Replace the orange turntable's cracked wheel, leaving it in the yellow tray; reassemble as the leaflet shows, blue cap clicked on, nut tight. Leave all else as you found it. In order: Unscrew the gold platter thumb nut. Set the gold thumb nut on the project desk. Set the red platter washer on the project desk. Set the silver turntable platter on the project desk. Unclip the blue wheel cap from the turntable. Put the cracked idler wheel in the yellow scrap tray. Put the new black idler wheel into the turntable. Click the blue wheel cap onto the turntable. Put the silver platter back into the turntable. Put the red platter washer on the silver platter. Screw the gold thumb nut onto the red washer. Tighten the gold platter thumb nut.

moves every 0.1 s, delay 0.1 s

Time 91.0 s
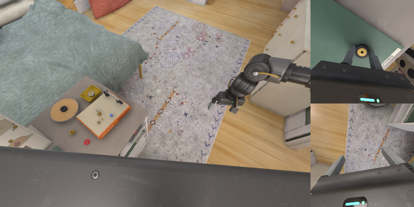C560 R588658331501600501400501509110e636566295 L395686250500600500595500470041e349572258

L502501500500500500490
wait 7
L502496500
L503490502
L506485510
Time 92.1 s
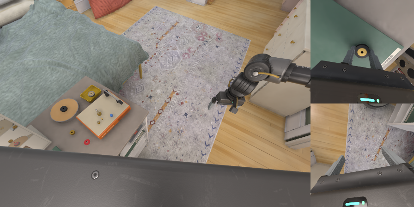C560 R588658331501600501400501509110e636566295 L395685250500600500595500470041e349571258

L510482519
L516482532
L521483542
L523484548498500500500
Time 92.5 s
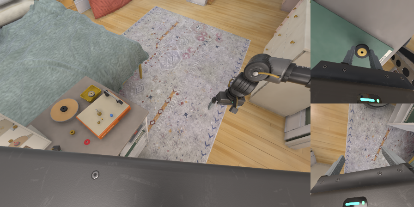C560 R588658331501600501400501509110e636566295 L399678258501600501595500470041e349568260

L523485549
L522486549
L523488549
L523489549
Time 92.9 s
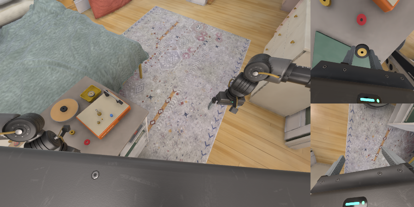C560 R588658331501600501400501509110e636566295 L406672278501600500595499470041e355571276

L523490549
L522492549500500501500e512492522
L521493549
L520495545
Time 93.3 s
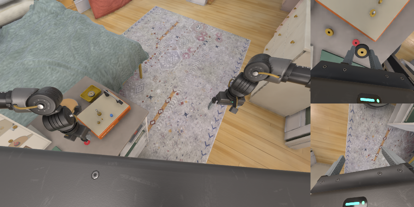C560 R588658331501600501400501509110e636566295 L414668299501600500595499470041e364572293

L518498539
L515503532
L511507523
L507508512
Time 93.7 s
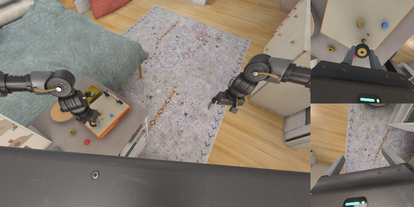C560 R588658331501600501400501509110e636567295 L421667316500600500595500470041e373571304

L504507503
L502505499
L502504498
hold
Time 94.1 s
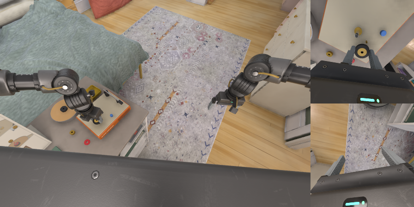C560 R588658331501600501400501509110e636567295 L422670319500600500595500470041e375573305

hold
hold
hold
hold
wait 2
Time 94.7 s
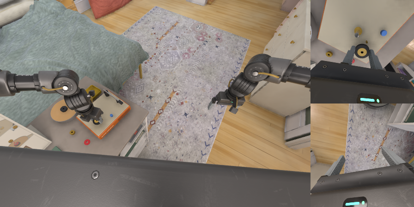C560 R588658331501600501400501509110e636567295 L422670319500600500595500470041e375573305

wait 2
L502506499
L502511499
L503513499
L503511499
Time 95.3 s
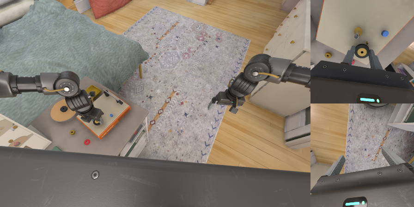C560 R588658331501600501400501509110e636567295 L422673319500600500595500470041e375574305

L502507499
hold
hold
L503501499499500501519
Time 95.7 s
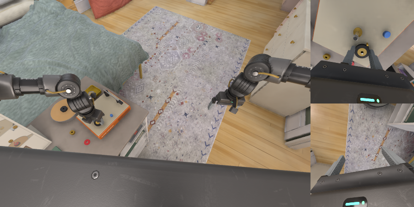C560 R588658331501600501400501509110e636567295 L422675319500600500595500470041e375576305

hold
L502501500500500500500
hold
L502501499
